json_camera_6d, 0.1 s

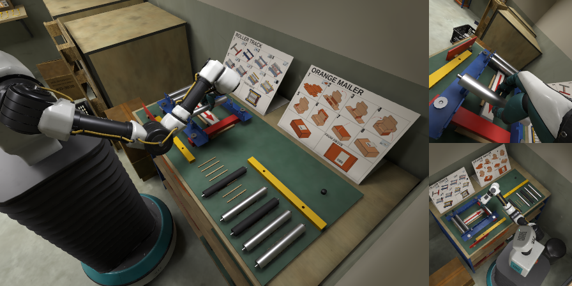R -29 -162 983, -2 60 80, -58 -66 48, 22, tips 15 28 124, 24 65 125, 6 65 125, -10 42 57, -22 41 51. Base. Camera 757, -6 -68 -73
{"arm": {"position": [-0.029, -0.162, 0.983], "rotation": [-0.816, 0.455, -0.358, -0.578, -0.662, 0.477], "gripper": 0.022, "thumb": [0.015, 0.028, 0.124], "index": [0.024, 0.065, 0.125], "middle": [0.006, 0.065, 0.125], "ring": [-0.010, 0.042, 0.057], "little": [-0.022, 0.041, 0.051]}, "base": [0.000, 0.000, 0.000]}

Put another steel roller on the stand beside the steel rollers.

{"arm": {"position": [-0.050, -0.199, 1.020], "rotation": [-0.815, 0.458, -0.354, -0.578, -0.676, 0.457], "gripper": 0.007, "thumb": [0.018, 0.058, 0.113], "index": [0.022, 0.051, 0.120], "middle": [0.006, 0.049, 0.119], "ring": [-0.011, 0.042, 0.057], "little": [-0.021, 0.041, 0.052]}, "base": [0.000, 0.000, 0.000]}
